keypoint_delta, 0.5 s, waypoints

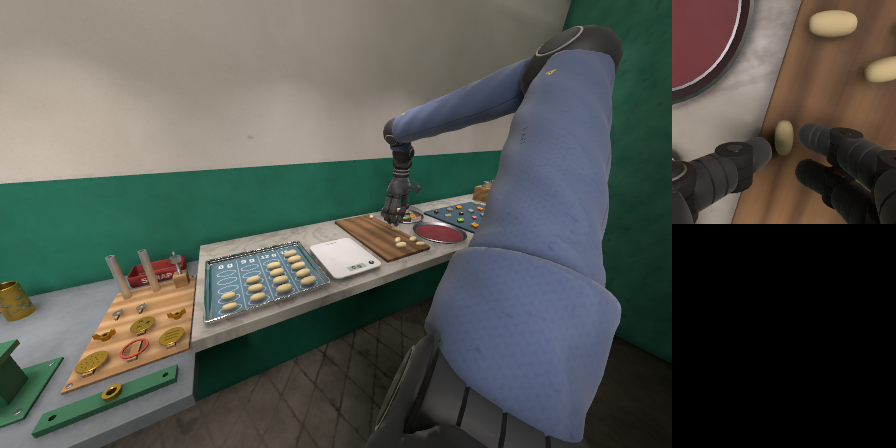R 249 339 866, 0 100 0, -74 0 -67, 19, tips 0 -21 177, 15 20 178, -15 20 178. Base. Head -56 22. Camera 406, 0 38 92, 100 0 0

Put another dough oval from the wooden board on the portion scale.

R500534502496499497503499503t500501500i500500500m500500500 B500500500
